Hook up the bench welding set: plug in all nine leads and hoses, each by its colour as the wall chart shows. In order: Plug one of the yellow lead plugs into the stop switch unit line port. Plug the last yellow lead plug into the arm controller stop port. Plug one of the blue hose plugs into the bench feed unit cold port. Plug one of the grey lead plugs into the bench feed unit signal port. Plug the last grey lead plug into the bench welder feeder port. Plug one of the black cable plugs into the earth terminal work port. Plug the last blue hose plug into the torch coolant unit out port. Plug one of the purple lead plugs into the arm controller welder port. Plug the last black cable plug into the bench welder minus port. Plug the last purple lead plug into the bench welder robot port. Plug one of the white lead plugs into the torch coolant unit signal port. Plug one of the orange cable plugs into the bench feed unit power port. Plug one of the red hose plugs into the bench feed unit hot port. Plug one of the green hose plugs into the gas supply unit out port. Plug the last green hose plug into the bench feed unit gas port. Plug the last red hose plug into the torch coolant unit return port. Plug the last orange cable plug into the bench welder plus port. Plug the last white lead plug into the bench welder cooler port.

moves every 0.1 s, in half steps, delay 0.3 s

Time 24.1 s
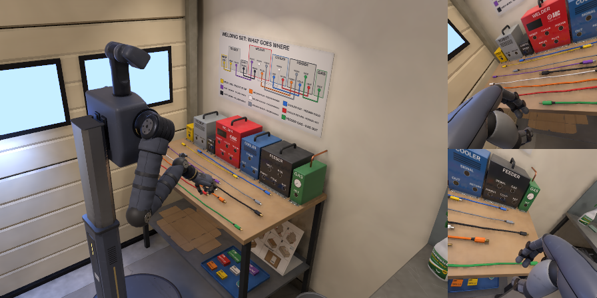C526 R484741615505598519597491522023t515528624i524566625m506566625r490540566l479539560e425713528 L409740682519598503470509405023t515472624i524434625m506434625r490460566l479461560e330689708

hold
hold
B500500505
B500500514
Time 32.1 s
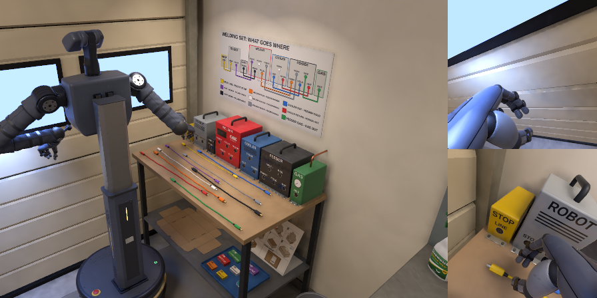C526 R442762819484597518576501565023t515528624i524566625m506566625r490540566l479539560e442700715 L267741691498598519594509466023t515472624i524434625m506434625r490460566l479461560e238689613

R495504503498500498500
R476524525490500491500
R461544546483500484500
R469556538489500487500
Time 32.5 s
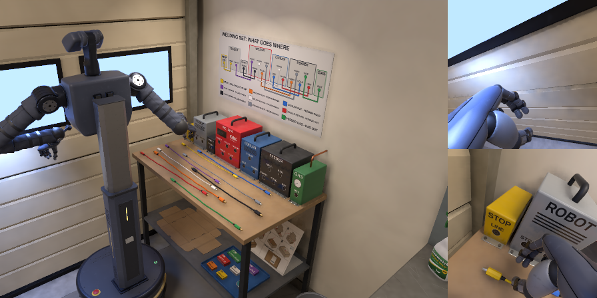C526 R442763819484597518576500564023t515528624i524566625m506566625r490540566l479539560e442700715 L267741690498598519594509466023t515472624i524434625m506434625r490460566l479461560e238689613

R486560515495500495500
R496550499
R501534496
R500518498
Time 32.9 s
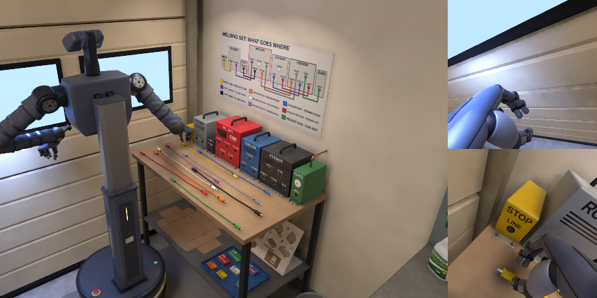C526 R436774826492599509576500564023t515528624i524566625m506566625r490540566l479539560e435706727 L267741691498598519594508466023t515472624i524434625m506434625r490460566l479461560e238689613

hold
hold
Rt500505500i500495500m500498501
Rm500497501
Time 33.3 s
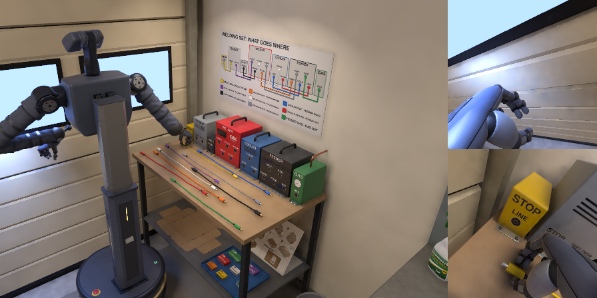C526 R436778825493599510576499564023t515528624i524566625m506565624r490540566l479539560e433707728 L267741690498598519594509466023t515472624i524434625m506434625r490460566l479461560e238689613

Rt500506500i500494500
Rt500505500i500494500m500496501
Rt500499500i500499500m500496501
Rm500496500
